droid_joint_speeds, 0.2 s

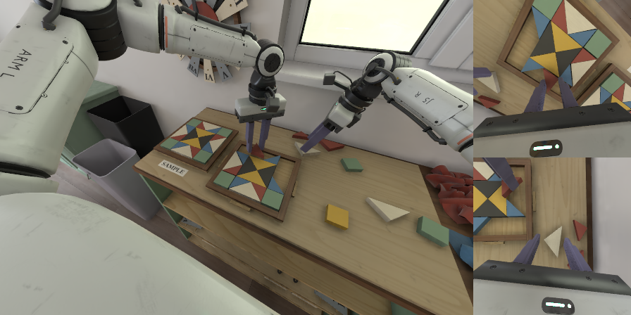R joints 89 4 -78 40 -86 83 -45, 626 1 65, 5 32 -95, 99 -16 0, 63. L joints 117 25 -123 84 117 -74 92, 519 158 68, 0 1 -100, -69 72 0, 33. Torso joints 295. Base. Head 27 46. Camera 142 36 424, 62 31 -72, 45 -89 0

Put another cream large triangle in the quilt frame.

[0.00, 0.00, 0.00, 0.00, 0.00, 0.00, 0.00, 0.51, 0.02, 0.00, -0.06, -0.03, 0.04, 0.02, 0.03, 0.78, -0.002, 0.000, 0.000, 0.00, 0.00, 0.00]
